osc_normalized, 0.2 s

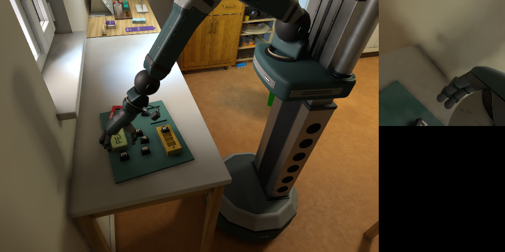R 670 215 879, 0 1 -100, 95 30 0, 59, tips 15 9 124, 21 84 126, 4 84 126. Camera 542 796 1479, -12 -73 -67, -99 14 3

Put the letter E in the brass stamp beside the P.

[0.002, 0.001, -0.026, 0.000, 0.000, 0.000, -0.04, 0.000, 0.037, 0.000, 0.003, -0.028, 0.000, 0.000, -0.032, 0.000]
